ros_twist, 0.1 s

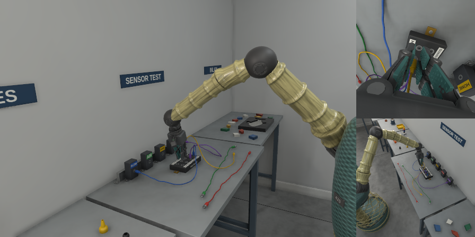R 774 -419 103, -14 -31 -94, 90 -44 1, 13. Base. Camera 666 799 590, 9 -97 -23, -100 -9 -4

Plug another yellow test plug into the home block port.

twist: {linear: {x: 0.000, y: 0.000, z: 0.000}, angular: {x: 0.00, y: 0.00, z: 0.00}}
gripper: {position: 0.000}
cmd_vel: {linear: {x: 0.000, y: 0.000}, angular: {z: 0.00}}
